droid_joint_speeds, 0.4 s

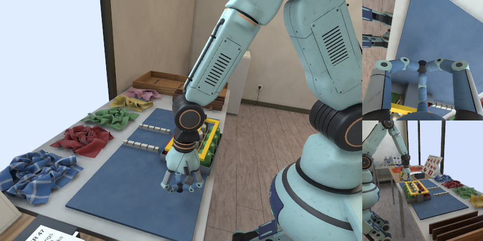R joints -17 24 126 -6 23 28, 354 115 861, 0 0 -100, 100 -9 0, 16, tips 0 -17 132, 13 8 132, -15 8 132. Torso joints 271. Base. Camera 265 562 1331, 20 -86 -47, -96 -26 8

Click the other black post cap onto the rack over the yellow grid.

[0.20, -0.36, -0.01, 0.11, 0.36, -0.30, 0.99, 0.000, 0.000, 0.000, 0.000, 0.000, 0.000, 0.000, 0.000, 0.000, 0.000, 0.000, 0.000, 0.000]
